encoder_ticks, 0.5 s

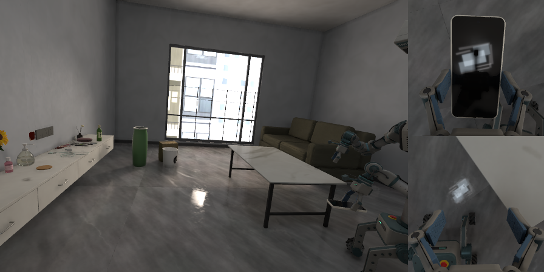R joints 44 49 -34 134 45 -104 54, 455 -241 211, 32 -1 -95, 0 -100 1, 96. L joints 10 29 4 127 22 -99 29, 439 362 122, 33 11 -94, 30 -96 0, 78. Torso joints 137. Base. Camera 715 1592 591, 42 -89 -17, -90 -44 8
2544,2606,1658,3574,2561,869,2665,96,2166,2381,2096,3488,2301,921,2380,78,137,0,0,2048

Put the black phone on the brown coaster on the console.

2545,2606,1658,3573,2561,870,2665,96,2167,2381,2096,3488,2301,920,2380,69,137,91,43,2046
